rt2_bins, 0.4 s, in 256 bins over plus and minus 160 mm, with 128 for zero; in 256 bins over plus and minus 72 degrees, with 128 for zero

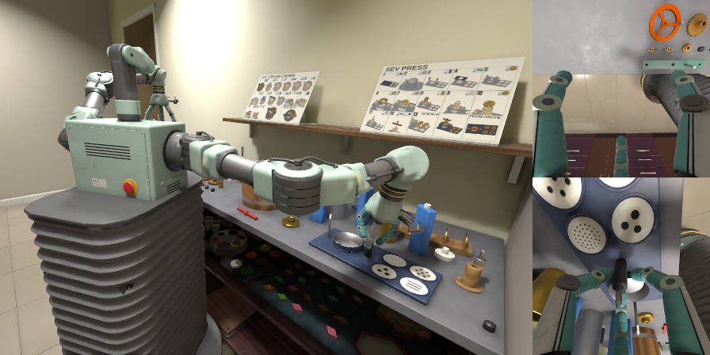R 59 -725 865, 20 14 -97, -19 98 10, 33, tips 0 -24 146, 21 12 146, -21 12 146. L 559 291 1099, 0 0 -100, 0 -100 0, 142, tips 0 82 147, 71 -41 147, -71 -41 147. Base. Camera -600 -573 1213, 93 22 -28, 24 -97 4

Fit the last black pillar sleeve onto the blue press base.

0 128 128 156 128 128 130 188 128 127 128 130 129 128 127 129 128 128 128 128 128 128 128 0 128 128 128 128 128 128 128 128 128 128 128 128
